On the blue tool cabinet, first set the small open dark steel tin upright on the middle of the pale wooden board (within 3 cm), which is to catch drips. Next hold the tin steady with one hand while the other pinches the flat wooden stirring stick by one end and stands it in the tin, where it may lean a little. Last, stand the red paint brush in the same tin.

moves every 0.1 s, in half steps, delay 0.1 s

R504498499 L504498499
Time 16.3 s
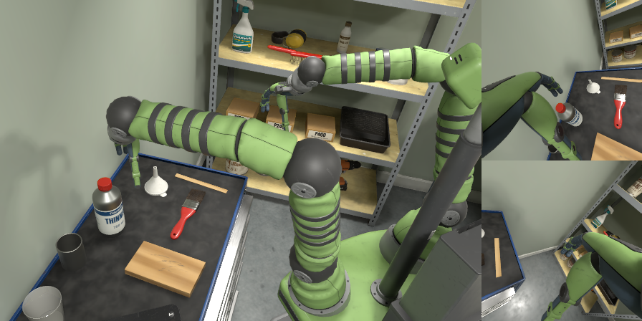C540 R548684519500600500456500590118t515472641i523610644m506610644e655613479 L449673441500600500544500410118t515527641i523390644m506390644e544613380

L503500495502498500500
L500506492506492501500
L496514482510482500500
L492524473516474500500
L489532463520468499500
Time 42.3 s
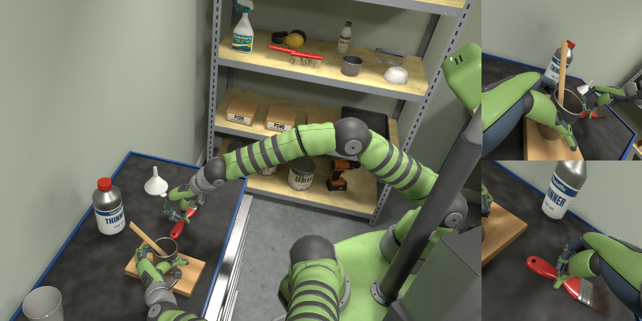C540 R479750466504600499404504529018t514524647i522558643m506557643e590654462 L474737422533547582591508459077t514509643i523418644m506415644e544668315

hold
R502500501
R501488498
R497460480
R495428460497502503500 Lt500495502m501503500
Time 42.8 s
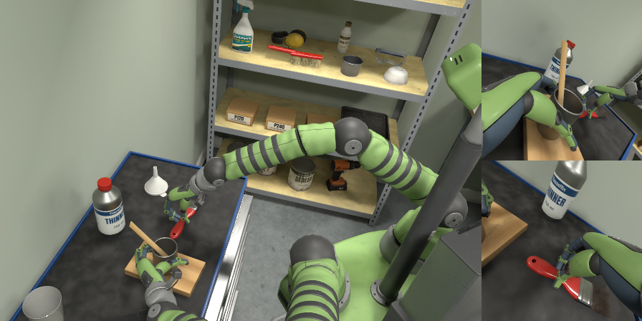C540 R479749466504600499404504529018t513525646i522559643m506558644e590654461 L474737422533547582591508459077t514509643i523418644m506415644e544668315

R489406445490506511500 L502498500500498500500
R485400444482512519500
R484404448473514525500 L504498501500496500500
R485410456470516528500 L504498501500494500500
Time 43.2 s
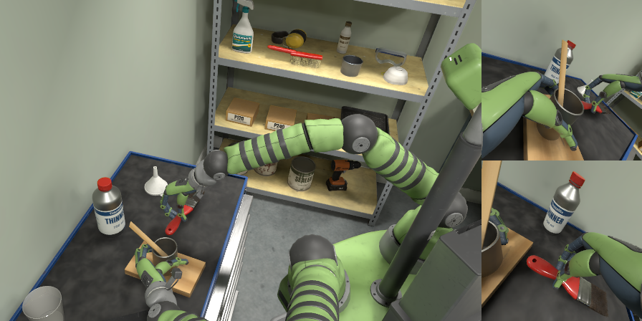C540 R476734456496600492406499533018t513525646i522559643m506558644e595647458 L474737422532547582591508460076t514508644i523418644m506415645e544668314

R487416462468516528500 L504498501500492500500
R490420465468518528500 L502498500500492500500
R492424467468518528500 L502498500500492500500
R495428468470518528500t506536496i498480492m499488494 L502498501500490500500
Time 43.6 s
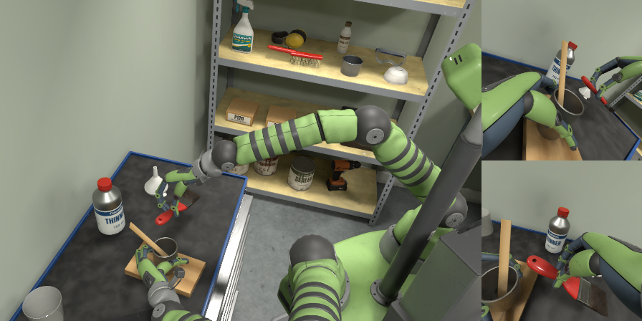C540 R472718448478594474411491544018t513525646i522559643m506558644e601640457 L474737422528547584593508464076t514508644i523418644m506415645e547670313

R497432470470518528500 L502498501500490500500
R499434471470518528500 L502498501500490500500
R504438472468516530500 L504498501500492500500
R506442474468516530500 L504498501500490500500
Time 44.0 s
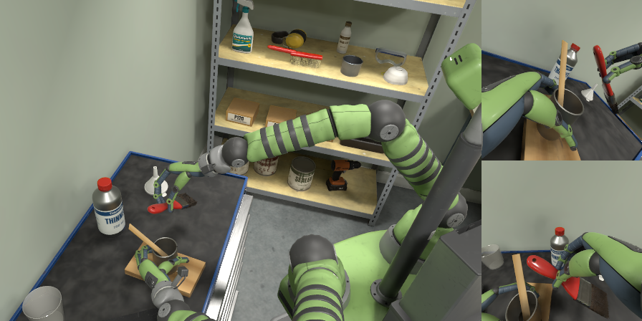C540 R470706442458582460418486556018t514525647i523559644m506558644e607634453 L474737422523547585595508470076t514508644i523418644m506415645e550672312

R509446475468518530500 L504498499498490500500
R509450475470518528500 L502498500498490500500
R510454475470518528500 L502498501500492500500
R510460475470518528500 L502500501500492500500
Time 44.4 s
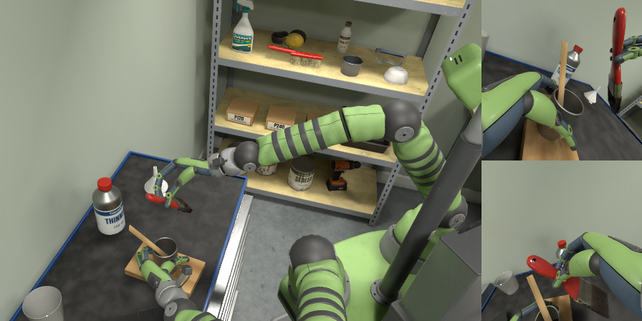C540 R470695436440564451428484567018t514525647i523559644m506558644e612630445 L474737422518547586597508476076t514508644i523418644m506415645e553674310

R515464476468518528500e518496438 L502500501500492500500
R517466477468518530500 L502498501500492500500
R517472477470518530500 L502498501500492500500
R517478477470518528500
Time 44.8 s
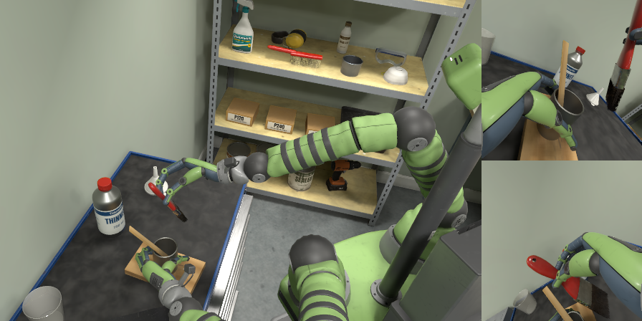C540 R472687432425541448439486578018t514525647i523559644m506558644e615629435 L474737423514547587598508480076t514508644i523418644m507415645e555677309

R517484475470516528500
R519488475468516528500e500510473 L502498501500498500500
R515494470470516528500e490512484
R510500465471516525500e483516490
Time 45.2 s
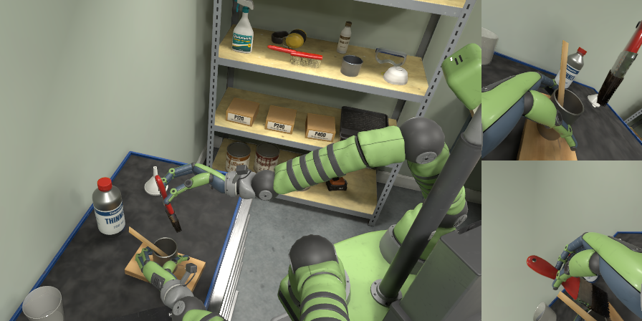C540 R474683427415517451449492586018t514525647i523559644m506558644e616631429 L474737422512547587598508482076t514508644i523418644m507415645e556678309

R498508466480512519500e476522485
R489514470488508511500
R490510482
hold
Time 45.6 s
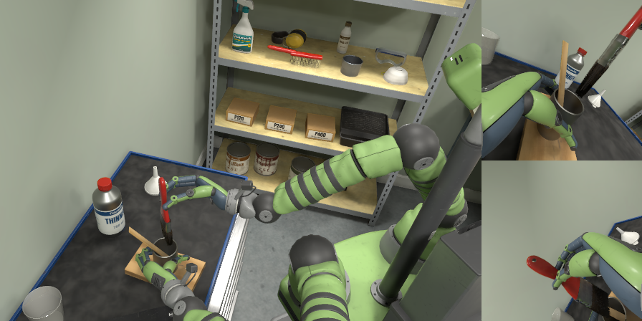C540 R473684421410502456456497590018t514525647i523559644m506558644e612634426 L474737422512547587598508483076t514508644i523418644m507415645e556678309

hold
hold
hold
Lt501495501
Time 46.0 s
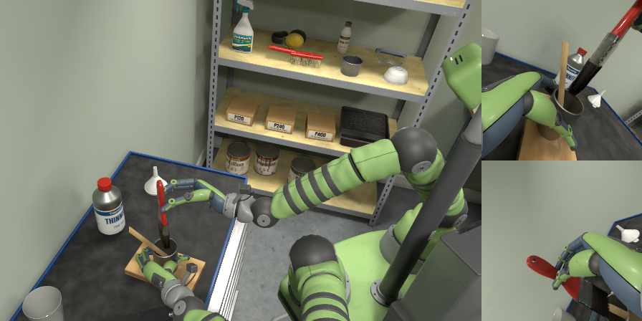C540 R473684421410502456456497590018t514525647i523559644m506558644e612634426 L474737423512547587598508483076t514508644i523418644m507415645e556678309

R501498504 L500500502
hold
hold
R500498502
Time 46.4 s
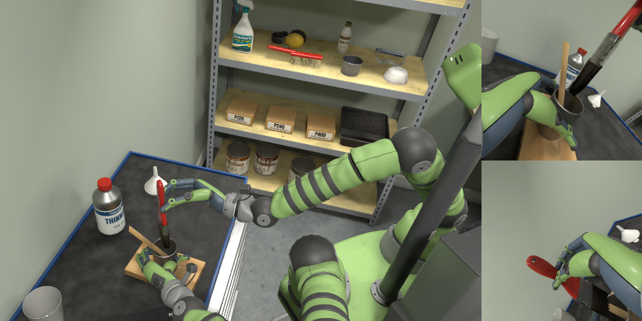C540 R473684421410502456456497590018t514525647i523559644m506558644e612634426 L474737423512547588598508483077t515508644i523418644m507415645e556678309

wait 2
Re496500511
Re491496531
Re487494550
Re485494559
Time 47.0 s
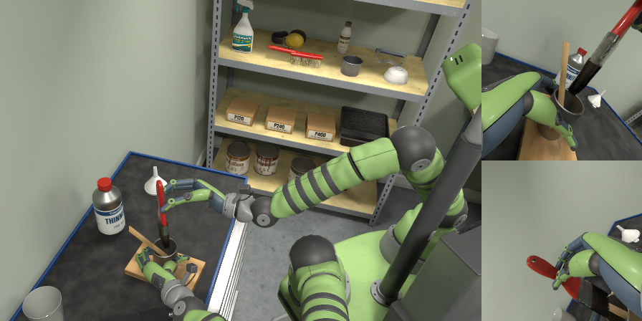C540 R473684421410502456456497590018t514525647i523559644m506558644e611634430 L474737423512547588598508483077t515508644i523418644m507415645e556678309

Re484498561
Re484500561
Re484502561
R502504501e483506549
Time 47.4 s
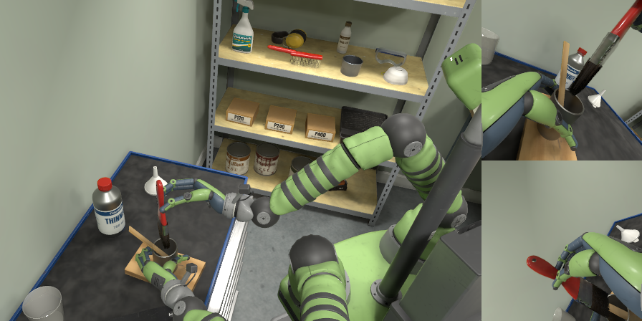C540 R473684421410502456456497590018t514525647i523559644m506558644e609633441 L474737423512547587598508483077t515508644i523418644m507415645e556678309

R502516501
R504538501499498504500
R509562502496500509500
R514580507495502514500
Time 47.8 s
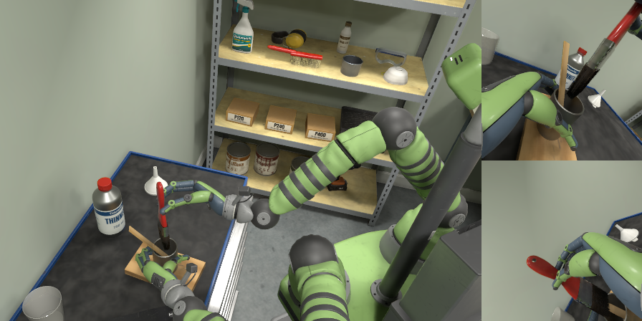C540 R473688421410501456456497590018t514525647i523559644m506558644e605636445 L474737423512547587598508483077t515508644i523418644m507415645e556678309

R521584509494502516500
R523578509492502518500e448556514
R520566507494500516500e449556529
R516554506495500512500e457550535
